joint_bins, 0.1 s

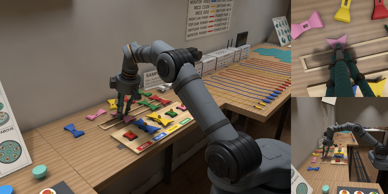R joints -67 77 46 57 -17 72 -62, 663 68 885, 28 0 -96, 49 -86 14, 26. Torso joints 632. Base. Camera -52 613 1383, 65 -63 -43, -69 -72 0

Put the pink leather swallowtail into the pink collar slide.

131 125 125 127 126 133 127 43 128 128 128 128
